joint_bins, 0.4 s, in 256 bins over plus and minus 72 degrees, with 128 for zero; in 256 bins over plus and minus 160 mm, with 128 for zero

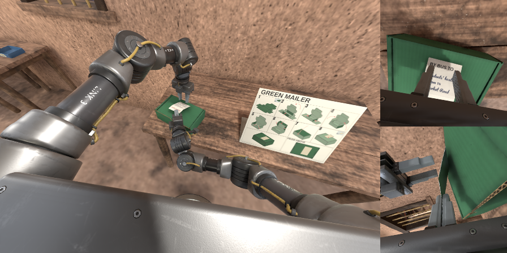R joints 36 -8 -91 76 63 -39 -68, 574 150 119, 95 30 -12, -12 -2 -99, 0. L joints 96 -3 -130 43 -64 33 -63, 673 127 128, 0 0 -100, -42 -91 0, 36. Torso joints 726. Base. Head 8 55. Camera 122 11 651, 57 8 -82, 14 -99 0

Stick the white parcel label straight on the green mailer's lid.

125 127 127 122 127 132 132 0 122 126 125 122 132 128 127 83 128 128 128 128 128 128
